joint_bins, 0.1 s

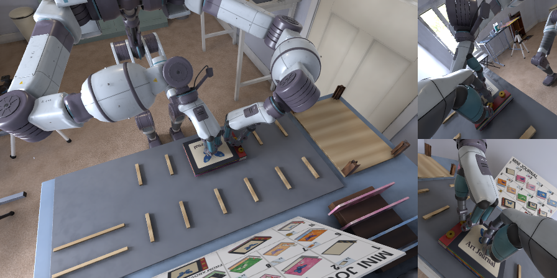R joints 112 28 -78 112 45 -90 74, 729 60 848, 0 0 -100, 100 10 0, 0, tips 21 49 152, 33 69 154, 8 68 153. L joints 104 43 -61 86 114 -86 -68, 749 152 851, -3 -10 -99, 31 95 -11, 0, tips 21 -45 153, 35 -74 156, 7 -55 149. Torso joints 292. Base. Camera 1129 -100 1449, -56 23 -80, 41 91 -3

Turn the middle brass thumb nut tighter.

128 128 128 128 128 128 128 0 128 128 128 128 128 128 128 128 128 128 128 128 128 128 128 128 0 128 128 128 128 127 128 128 127 128 128 128 128 128
